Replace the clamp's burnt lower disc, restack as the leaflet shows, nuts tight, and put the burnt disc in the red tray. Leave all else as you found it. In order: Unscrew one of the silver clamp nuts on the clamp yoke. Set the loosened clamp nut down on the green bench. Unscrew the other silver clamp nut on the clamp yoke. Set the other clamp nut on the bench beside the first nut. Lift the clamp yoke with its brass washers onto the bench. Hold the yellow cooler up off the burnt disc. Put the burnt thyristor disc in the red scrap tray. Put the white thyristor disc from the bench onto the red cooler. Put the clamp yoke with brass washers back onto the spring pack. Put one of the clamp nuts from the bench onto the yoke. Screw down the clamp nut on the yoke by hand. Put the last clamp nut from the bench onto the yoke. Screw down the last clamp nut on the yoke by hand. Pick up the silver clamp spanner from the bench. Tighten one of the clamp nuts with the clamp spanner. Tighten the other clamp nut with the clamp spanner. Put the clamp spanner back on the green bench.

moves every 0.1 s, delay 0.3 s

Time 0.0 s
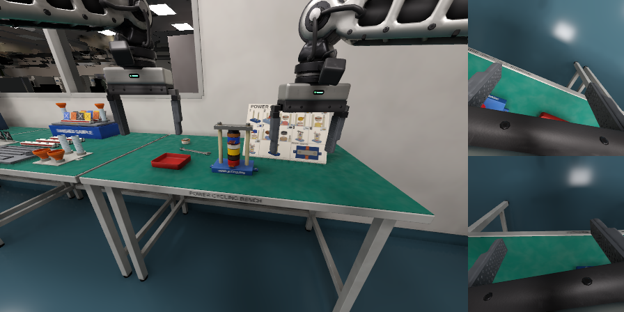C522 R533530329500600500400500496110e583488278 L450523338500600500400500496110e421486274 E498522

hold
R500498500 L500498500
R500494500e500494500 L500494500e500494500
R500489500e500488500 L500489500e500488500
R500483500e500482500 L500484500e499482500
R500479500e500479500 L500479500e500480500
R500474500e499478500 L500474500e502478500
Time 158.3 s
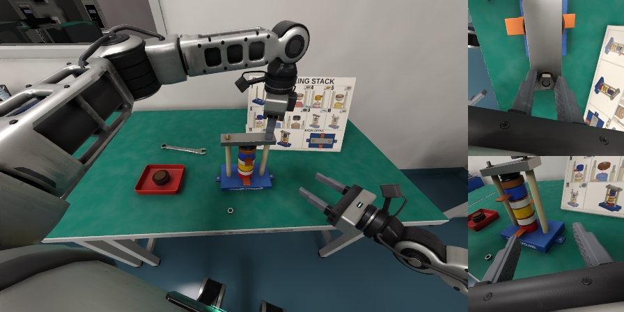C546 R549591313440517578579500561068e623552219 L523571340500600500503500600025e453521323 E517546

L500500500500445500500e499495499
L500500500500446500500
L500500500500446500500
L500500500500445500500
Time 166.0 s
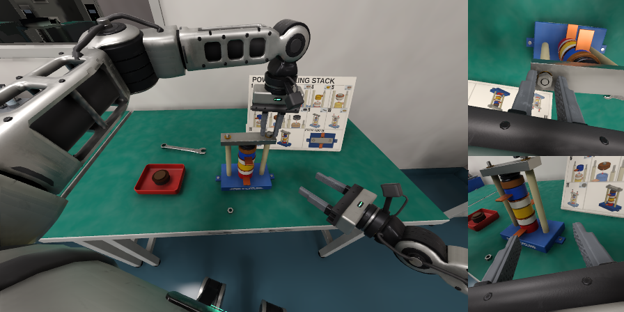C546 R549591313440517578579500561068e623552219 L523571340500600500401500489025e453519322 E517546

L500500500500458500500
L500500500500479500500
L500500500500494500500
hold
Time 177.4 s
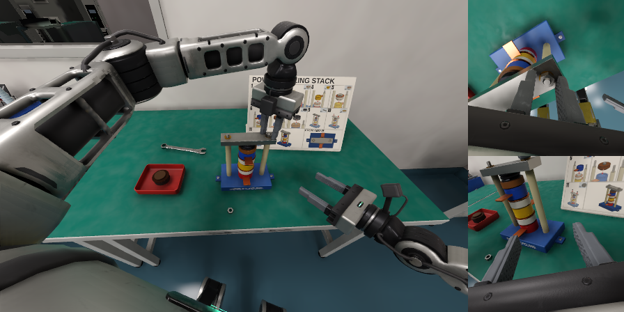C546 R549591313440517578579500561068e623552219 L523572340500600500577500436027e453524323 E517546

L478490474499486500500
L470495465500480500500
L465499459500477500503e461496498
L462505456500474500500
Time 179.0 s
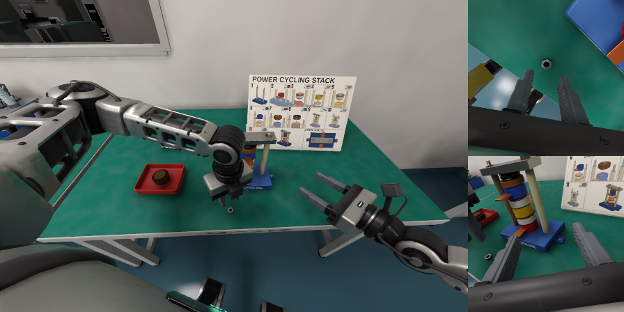C546 R549591313440517578579500561068e623552218 L494608306500600500585500553033e425541320 E517546

hold
L501508500
L502517499500500499495
L502525499
L501527500
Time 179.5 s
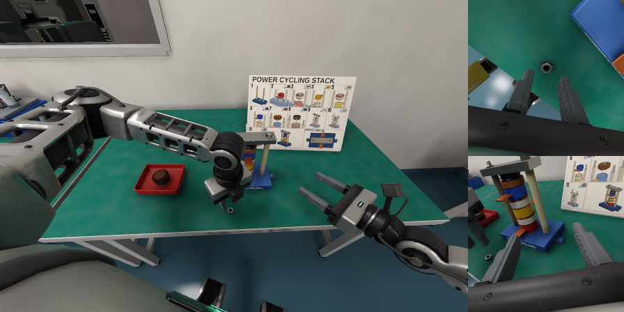C546 R549591313440517578579500561068e623552218 L494610307500600500584500554033e425543320 E517546

L500521499
L500512499
L500505500
hold
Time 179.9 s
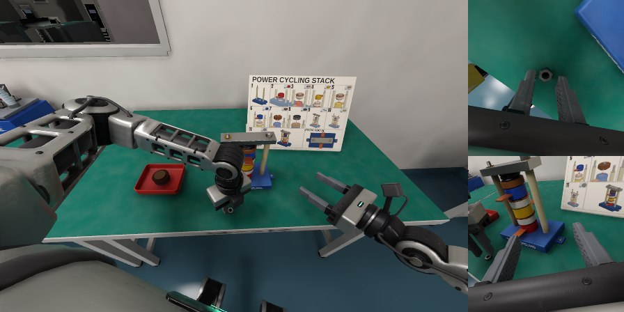C546 R549591313440517578579500561068e623552218 L495620306500600500584500554028e426548319 E517546

hold
L500499500500500500472
hold
hold
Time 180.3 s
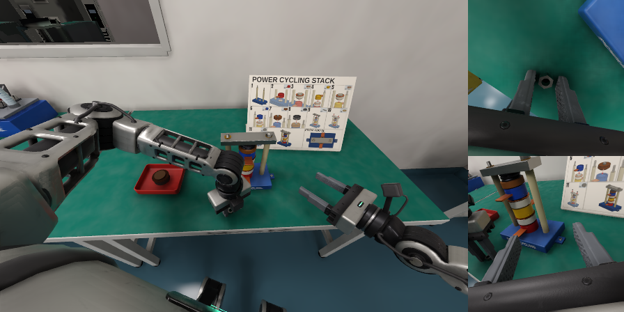C546 R549591313440517578579500561068e623552218 L495622306500600500584500554028e426549319 E517546

hold
L500499500
L500494500
L500489500
L500486500
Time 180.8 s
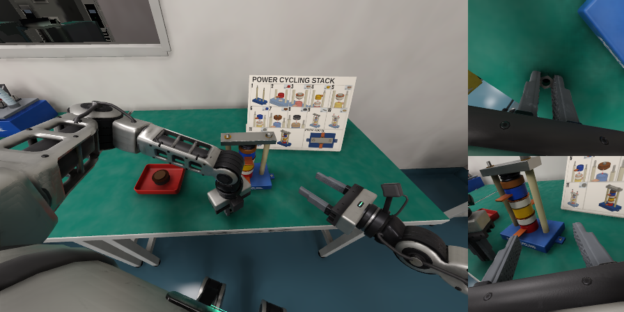C546 R549591313440517578579500561068e623552218 L495622306500600500584500554016e426549319 E517546

L500486500
L500491500
hold
hold
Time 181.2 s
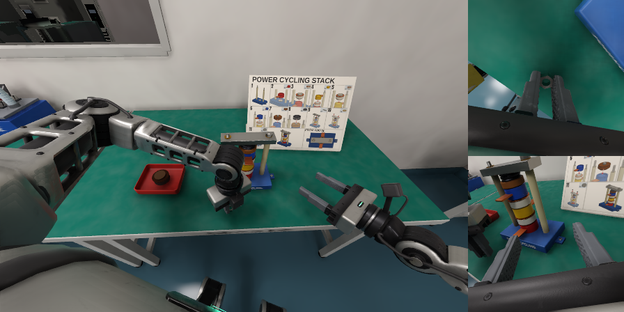C546 R549591313440517578579500561068e623552218 L495617306500600500584500554016e425546319 E517546

hold
L500492496500489500500
L500482491500477500500
L500473486500466500500
L501467484500459500500e502489503
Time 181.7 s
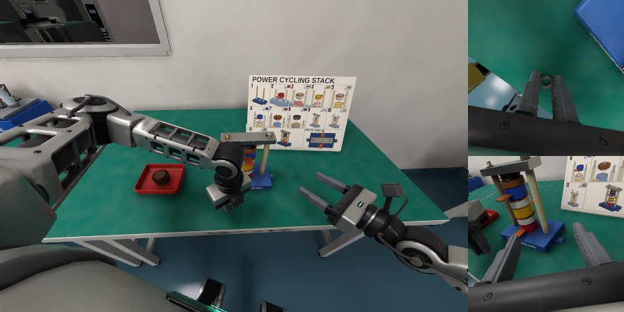C546 R549591313440517578579500561068e623552218 L495615305500600500581500559016e425546319 E517546

L501464485500454500500
L500463490499452500500
L499463500499450500500
L499464510500448500500
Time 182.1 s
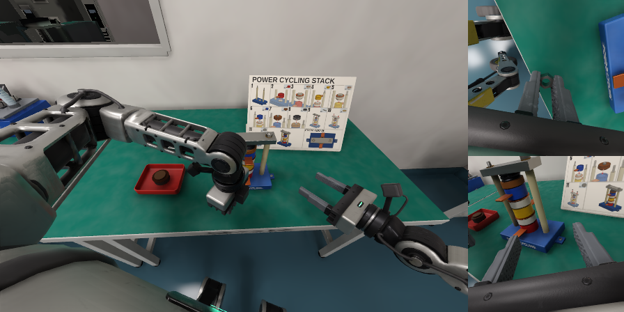C546 R549591313440517578579500561068e623552218 L495602299501600501535499594016e426542320 E517546

L499470517500447500500
L499475521499447500500e496485499
L498477526499447500500e494484499
L498476531500447500500
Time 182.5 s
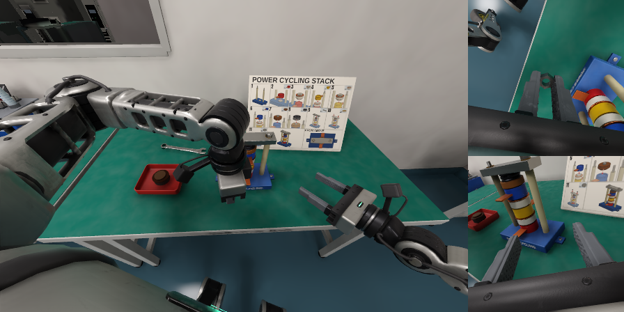C546 R549591313440517578579500561068e623552218 L495587302500600501462500592016e425537320 E517546

L498477535500447500500
L498476538500446500500
L498477540500446500500
L498477540501447500500
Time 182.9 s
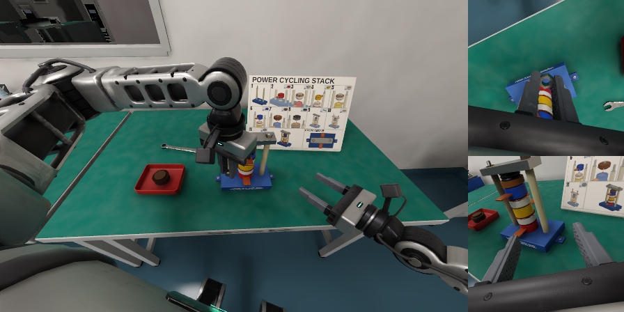C546 R549591313440517578579500561068e623552218 L494576315500600500408500538016e422531320 E517546

L499479537501449500500e505487501
L499484533501453500500e506487501
L499497524500468500500
L499508514500485500500
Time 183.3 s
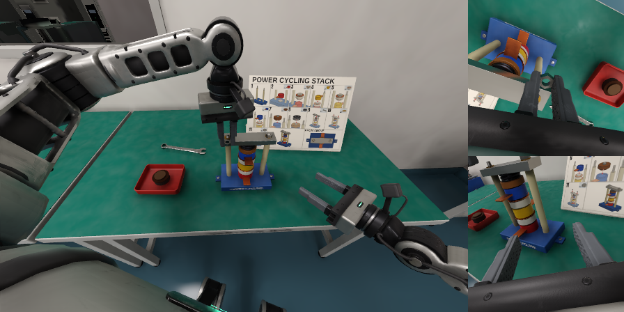C546 R549591313440517578579500561068e623553218 L493567332500600500408500461016e423526320 E517546

L499511506501495500500
L500510502
L500508500
L500506499
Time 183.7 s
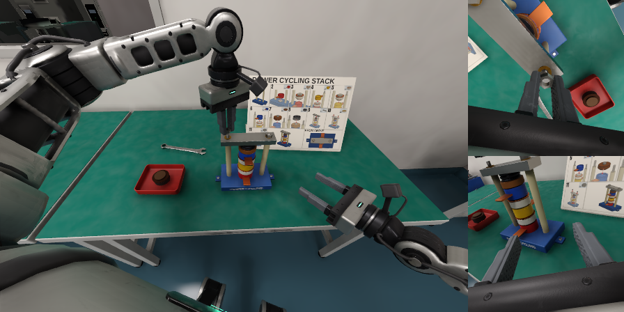C546 R549591313440517578579500561068e623553218 L493568339500600500424500435016e424526320 E517546

L500504500
L499502500500504500500
L499501500500523500500
L499501500500544501500
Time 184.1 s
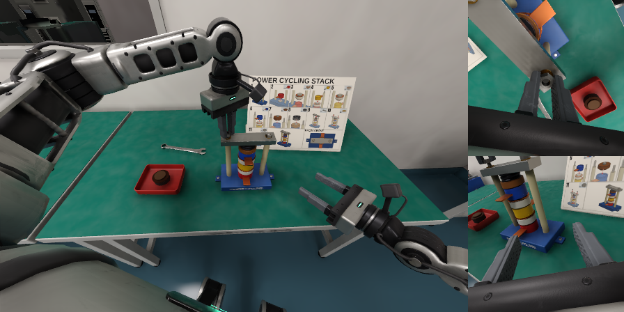C546 R549591313440517578579500561068e623552218 L493570339500600500424500435016e424527320 E517546

L499501500500554501500
L499501500500555501500e500500500
L499501500500555501500
L499501500500556501500
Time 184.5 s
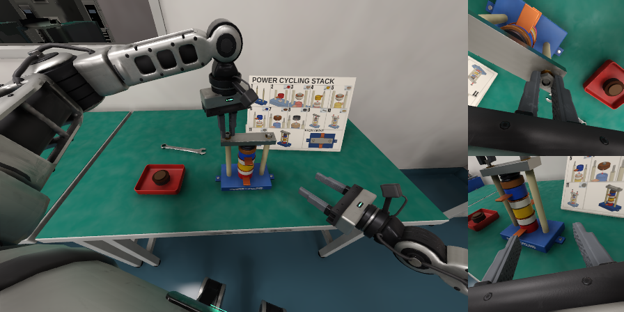C546 R549591313440517578579500561068e623553218 L493571339501600500402501482016e424528320 E517546

L499501500500556501500
L499501500500556501500e500500500
L499501500500556501500
L498501500500556501500
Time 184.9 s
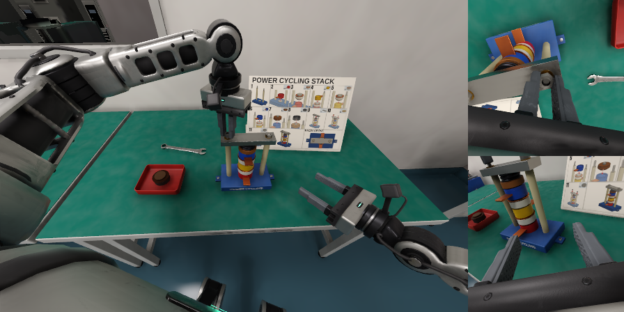C546 R549591313440517578579500561068e623553218 L493571339501600500420501560016e424529320 E517546

L498501500500555501500
L498501500500555501500e501498500
L499501500501556501500
L499501500501556501500
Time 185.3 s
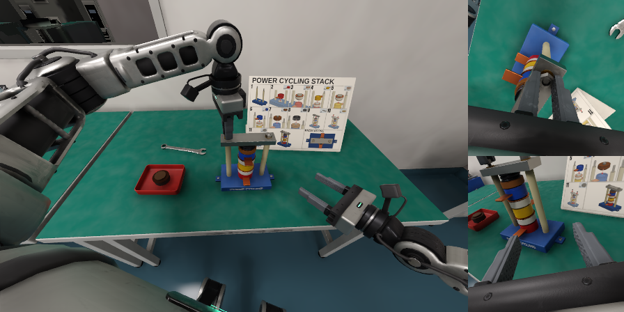C546 R549592313440517578579500561068e623553219 L493571339501600500489500599016e424530321 E517546

L498500500500556501500
L498500500500556500500
L499500500500555500500e500500500
L499500500500555501500
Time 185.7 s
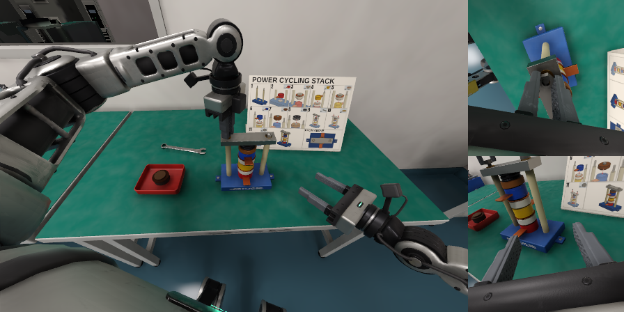C546 R549591313440517578579500561068e623552218 L493571339500600500566500575016e424529321 E517546

L499500500500556501500
L499500500500556501500
L499500500500556500500e498499499
L499500500500556500500
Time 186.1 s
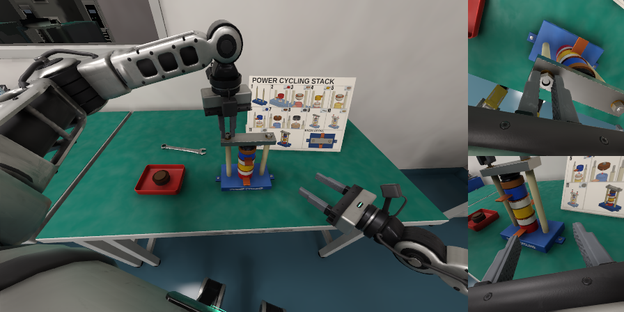C546 R549591313440517578579500561068e623553218 L493571339500600500600500503016e424530321 E517546

L499500500500555500500
L499500500500552500500
L499500500500533500500
L499500500500512500500
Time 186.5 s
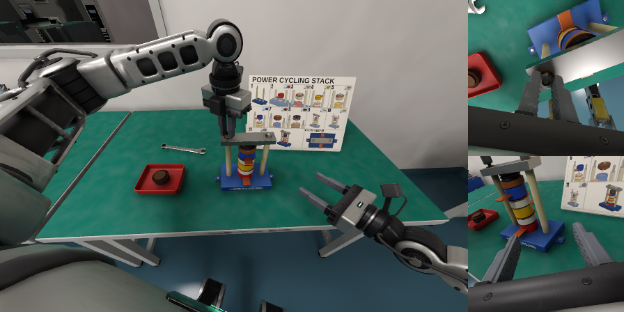C546 R549591313440517578579500561068e623552218 L493571339500600500571500429016e424530321 E517546

hold
hold
L499500500500500500510
L499500500500500501509
